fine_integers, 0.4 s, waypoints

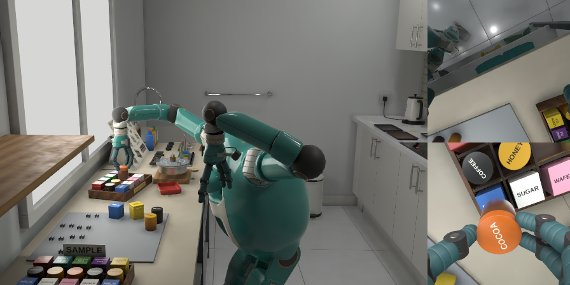R 436 -414 152, 0 1 -100, -80 -60 -1, 36, tips 0 -28 145, 12 24 146, -12 26 147. L 267 359 272, 0 0 -100, 76 65 0, 126, tips 0 75 145, 12 -74 147, -12 -74 147. Base. Camera 697 1594 722, -32 -92 -23, -95 33 0
43631,-41447,15225,-28048,13920,147,3601,0,-2805,14512,1151,2389,14639,-1152,2622,14668,26700,35916,27244,-13084,-28514,29,12610,0,7514,14544,1151,-7404,14656,-1151,-7404,14655,0,0,0

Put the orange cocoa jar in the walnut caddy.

42669,-53218,14541,-26541,16673,60,2142,0,-1351,14105,1151,1299,14339,-1151,1420,14366,26707,35960,27251,-13080,-28505,21,12610,0,7514,14544,1152,-7404,14656,-1152,-7404,14655,7,-1,-3
